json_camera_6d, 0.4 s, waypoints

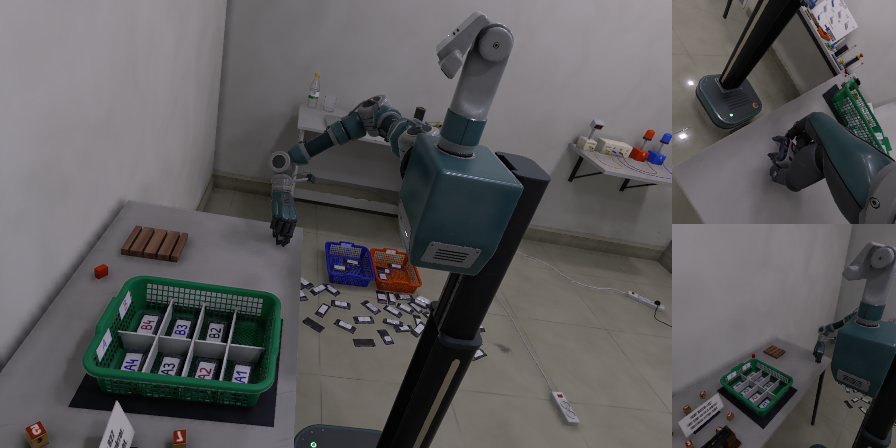R -169 40 1419, -33 85 41, 43 52 -74, 22, tips 15 23 124, 15 76 126, 6 44 67, -10 41 61, -22 40 55. Base. Camera 784, 21 -85 -49
{"arm": {"position": [-0.169, 0.040, 1.419], "rotation": [0.844, 0.064, 0.532, 0.426, 0.523, -0.739], "gripper": 0.022, "thumb": [0.015, 0.023, 0.124], "index": [0.015, 0.076, 0.126], "middle": [0.006, 0.044, 0.067], "ring": [-0.010, 0.041, 0.061], "little": [-0.022, 0.040, 0.055]}, "base": [0.000, 0.000, 0.000]}

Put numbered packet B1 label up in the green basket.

{"arm": {"position": [-0.167, 0.028, 1.412], "rotation": [0.844, 0.064, 0.532, 0.426, 0.523, -0.738], "gripper": 0.011, "thumb": [0.014, 0.023, 0.124], "index": [0.015, 0.073, 0.125], "middle": [0.006, 0.044, 0.072], "ring": [-0.010, 0.041, 0.064], "little": [-0.021, 0.040, 0.057]}, "base": [0.000, 0.000, 0.000]}
